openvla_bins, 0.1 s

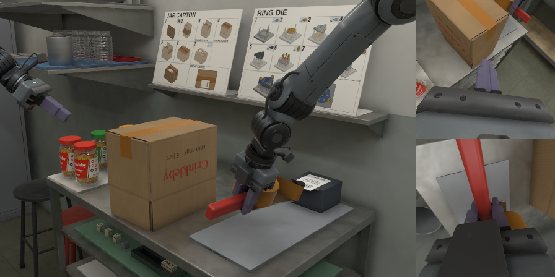R 80 156 963, -26 85 47, -65 -51 57, 26. L -381 -61 1069, 78 61 14, -3 26 -97, 0. Base. Camera 525, 1 -97 -26

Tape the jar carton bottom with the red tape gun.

132 135 137 118 131 118 0 128 128 128 128 128 128 0 128 128 128
